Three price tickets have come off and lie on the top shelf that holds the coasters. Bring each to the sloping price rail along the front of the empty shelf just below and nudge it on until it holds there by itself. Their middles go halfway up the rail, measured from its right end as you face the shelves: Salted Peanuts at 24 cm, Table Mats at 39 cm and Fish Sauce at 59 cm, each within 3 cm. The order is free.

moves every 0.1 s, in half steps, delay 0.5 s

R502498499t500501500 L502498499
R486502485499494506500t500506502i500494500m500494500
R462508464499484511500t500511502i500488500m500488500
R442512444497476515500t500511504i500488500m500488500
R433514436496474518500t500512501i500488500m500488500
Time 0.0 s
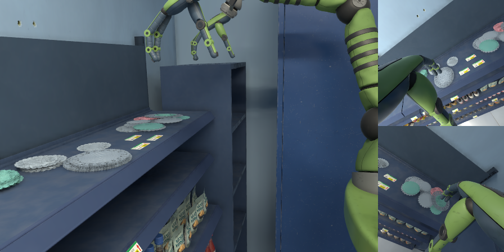C510 R519490555500600500405500530118t515472641i523610644m506610644e636456536 L495489439500600500595500470118t515527641i523390644m506390644e590454369

R433514433497474520500t500510500i500488500m500488500
R437514435496476521500t500506498i500488500m500488500
R439512434496476521500t500505499i500488500m500488500 L504498499
R439514431494478522500t500506501i500488500m500488500
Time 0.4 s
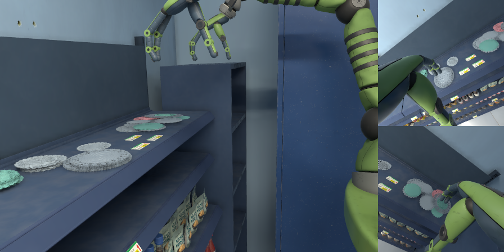C510 R515491551496600499403496524102t515482644i523599644m506600644e635456536 L494489439500600500595500470118t515527641i523390644m506390644e589454369

R437514428496478524500i500488500m500488500
R437516425495480526500t500508499i500488500m500488500
R436516423495480529500t500506500i500488500m500488500
R438518426495482529500t500509501i500488500m500488500
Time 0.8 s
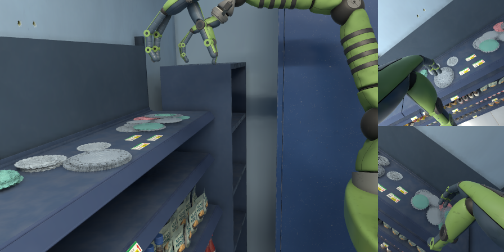C510 R504493540486599496401487511080t515490646i523585644m506585644e631457536 L494489439500600500595500470118t515527641i523390644m506390644e589454369

R441518427495484529500t500512502i500495500m500495500
R442520428495488529500t500512501i500495500m500495500
R444524427494490532500t500512501i500498500
R444530427494494532500t500512500
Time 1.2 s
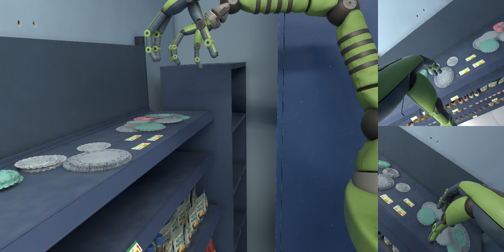C510 R493496529475596491403474500056t515499645i523569644m506570644e627457536 L495489439500600500595500470118t515527641i523390644m506390644e590454369

R445538432496498534500t500504501i500496499m500497499
R444548434497502535500t500511501i499491497m500495498
R452554444498506534500t500502500i500499500m500499500
R463558455502510532500t500508500i499498499m500499500
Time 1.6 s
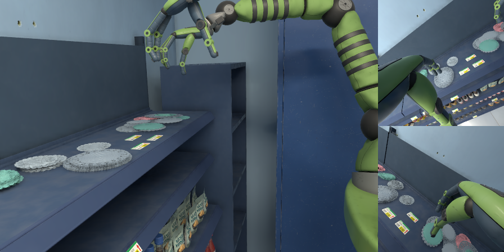C510 R483499517461591487409460494034t515513646i523561644m506562644e623458536 L495489439500600500595500470118t515527641i523390644m506390644e590454369

R473558468502516529500t499498499i501506502m500503501e468490419
R480566480505520526500
R487574493508526524500
R495584504513530520500t500498500i500501500
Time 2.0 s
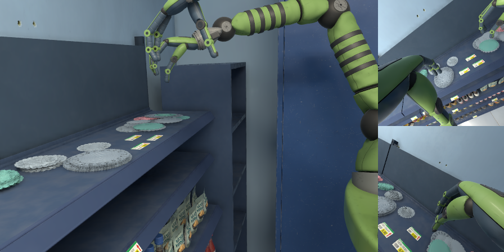C510 R473505507445582485417444495018t515523647i523555642m506558643e617459532 L495489439500600500595500470118t515527641i523390644m506390644e590454369

R504588512515534516500
R512586519517534512500
R517580522516534508500
R517558519514524505500
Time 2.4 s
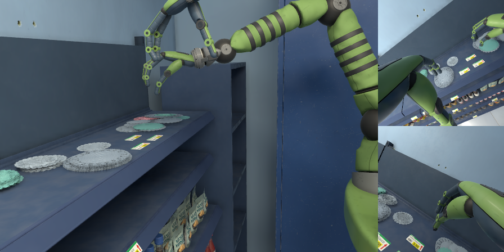C510 R468515503433574491426433501023t515522647i523561644m506561644e612458520 L495489439500600500595500470118t515527641i523390644m506390644e590454369

hold
hold
hold
R503500500500502500500
